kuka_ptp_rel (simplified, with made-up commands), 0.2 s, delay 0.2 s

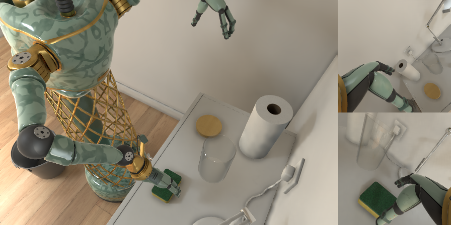R joints 95 42 48 95 39 29 -84, 475 -169 68, 0 17 -99, 100 0 0, 81, tips 13 -10 103, 18 89 104, 3 90 105. L joints 131 39 91 90 93 93 -129, 430 149 426, 0 0 -100, -100 0 0, 81, tips 13 10 103, 18 -89 104, 3 -89 105. Torso joints 737. Camera 640 -409 848, -31 50 -81, 85 52 0

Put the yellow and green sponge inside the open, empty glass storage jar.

R: PTP_REL {A1 -0.91, A2 -0.12, A3 0.33, A4 -0.44, A5 -0.87, A6 -0.08, A7 0.49}
